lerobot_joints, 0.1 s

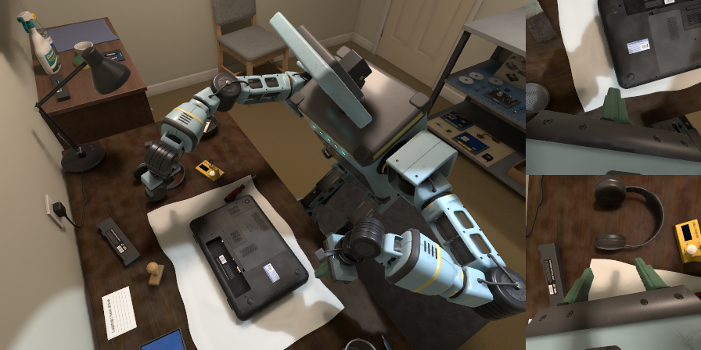R joints 139 11 -118 50 -84 90 109, 694 -220 131, 9 -39 -92, -96 -27 2, 75. L joints 96 77 -52 136 -97 82 29, 431 296 122, 32 -18 -93, -47 -88 1, 0. Torso joints 299. Base. Camera 756 495 923, -36 -55 -75, -85 53 2
{"right_j1.pos": 138.8, "right_j2.pos": 10.5, "right_j3.pos": -117.7, "right_j4.pos": 50.0, "right_j5.pos": -84.4, "right_j6.pos": 90.2, "right_j7.pos": 109.4, "right_grip.pos": 68, "left_j1.pos": 96.0, "left_j2.pos": 76.8, "left_j3.pos": -52.4, "left_j4.pos": 136.0, "left_j5.pos": -97.0, "left_j6.pos": 82.4, "left_j7.pos": 29.1, "left_grip.pos": 0, "t1.pos": 298.6, "forward.pos": 0.0, "left.pos": 0.0, "turn_left.pos": 0.0}

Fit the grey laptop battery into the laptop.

{"right_j1.pos": 137.8, "right_j2.pos": 7.9, "right_j3.pos": -118.4, "right_j4.pos": 44.9, "right_j5.pos": -84.9, "right_j6.pos": 91.2, "right_j7.pos": 109.9, "right_grip.pos": 68, "left_j1.pos": 96.1, "left_j2.pos": 76.8, "left_j3.pos": -52.3, "left_j4.pos": 136.1, "left_j5.pos": -96.9, "left_j6.pos": 82.5, "left_j7.pos": 29.2, "left_grip.pos": 0, "t1.pos": 298.6, "forward.pos": 0.1, "left.pos": 0.0, "turn_left.pos": 0.0}
